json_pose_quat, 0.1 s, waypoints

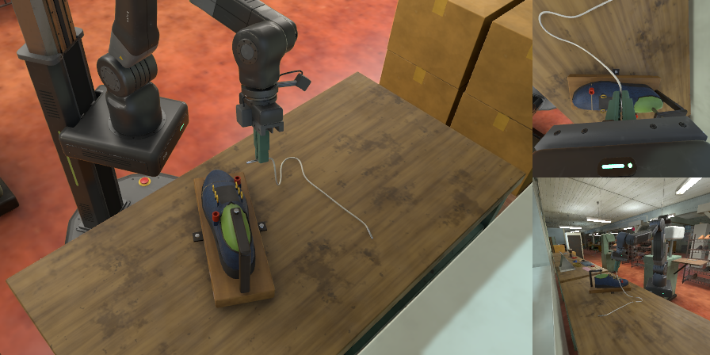R 514 -296 193, 13 -25 -96, 61 -74 27, 3. Camera 699 -1028 946, -16 66 -74, 96 27 3
{"arm": {"position": [0.514, -0.296, 0.193], "rotation": [0.139, 0.933, 0.332, 0.019], "gripper": 0.003}}

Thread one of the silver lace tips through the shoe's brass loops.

{"arm": {"position": [0.461, -0.304, 0.216], "rotation": [0.151, 0.963, 0.222, 0.034], "gripper": 0.000}}
